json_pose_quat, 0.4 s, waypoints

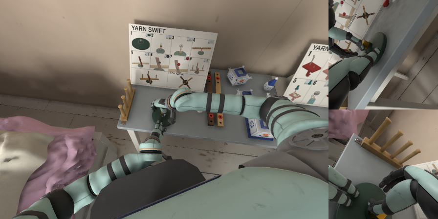R 432 -130 45, 0 1 -100, 80 60 0, 31, tips 19 21 103, 18 65 105, 4 66 105. L 323 -70 0, 9 11 -99, -86 52 -2, 25, tips 46 -87 63, 22 -121 81, 6 -130 85. Base. Camera 111 -14 671, 46 -20 -87, -33 -94 4
{"right": {"position": [0.432, -0.130, 0.045], "rotation": [0.002, -0.446, -0.895, -0.004], "gripper": 0.031, "thumb": [0.019, 0.021, 0.103], "index": [0.018, 0.065, 0.105], "middle": [0.004, 0.066, 0.105]}, "left": {"position": [0.323, -0.070, 0.000], "rotation": [0.067, -0.492, 0.868, 0.025], "gripper": 0.025, "thumb": [0.046, -0.087, 0.063], "index": [0.022, -0.121, 0.081], "middle": [0.006, -0.130, 0.085]}, "base": [0.000, 0.000, 0.000]}

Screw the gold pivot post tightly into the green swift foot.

{"right": {"position": [0.431, -0.137, 0.040], "rotation": [0.000, -0.443, -0.897, -0.001], "gripper": 0.048, "thumb": [0.011, 0.008, 0.105], "index": [0.018, 0.066, 0.105]}, "left": {"position": [0.323, -0.070, -0.003], "rotation": [0.062, -0.495, 0.866, 0.036], "gripper": 0.010, "middle": [0.001, -0.118, 0.096]}, "base": [0.000, 0.000, -0.001]}
